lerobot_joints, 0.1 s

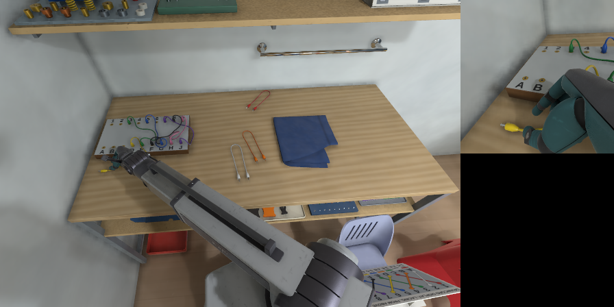R joints -47 78 134 2 -23 60, 557 601 876, -6 72 -69, 100 5 -3, 5, tips 15 31 122, 15 64 122, 6 37 87, -9 32 79, -18 33 70. Torso joints 635. Base. Head -5 53. Camera 27 167 1606, 60 -5 -80, -8 -100 0
{"j1.pos": -47.0, "j2.pos": 78.1, "j3.pos": 133.9, "j4.pos": 1.6, "j5.pos": -23.1, "j6.pos": 59.7, "grip.pos": 5, "thumb_x.pos": 15.1, "thumb_y.pos": 30.5, "thumb_z.pos": 121.8, "index_x.pos": 15.5, "index_y.pos": 64.4, "index_z.pos": 122.2, "middle_x.pos": 6.1, "middle_y.pos": 36.5, "middle_z.pos": 86.8, "ring_x.pos": -8.7, "ring_y.pos": 31.5, "ring_z.pos": 78.6, "little_x.pos": -18.2, "little_y.pos": 32.5, "little_z.pos": 70.1, "t1.pos": 634.6, "forward.pos": 0.0, "left.pos": 0.0, "turn_left.pos": 0.0, "pan.pos": -4.6, "tilt.pos": 53.2}

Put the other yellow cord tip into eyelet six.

{"j1.pos": -47.6, "j2.pos": 77.9, "j3.pos": 141.1, "j4.pos": 0.3, "j5.pos": -22.9, "j6.pos": 61.3, "grip.pos": 5, "thumb_x.pos": 15.4, "thumb_y.pos": 30.8, "thumb_z.pos": 121.4, "index_x.pos": 15.3, "index_y.pos": 64.1, "index_z.pos": 122.1, "middle_x.pos": 6.1, "middle_y.pos": 36.6, "middle_z.pos": 86.4, "ring_x.pos": -9.0, "ring_y.pos": 31.3, "ring_z.pos": 77.7, "little_x.pos": -18.0, "little_y.pos": 32.7, "little_z.pos": 70.6, "t1.pos": 634.6, "forward.pos": 0.1, "left.pos": -0.2, "turn_left.pos": 0.0, "pan.pos": -4.7, "tilt.pos": 53.2}
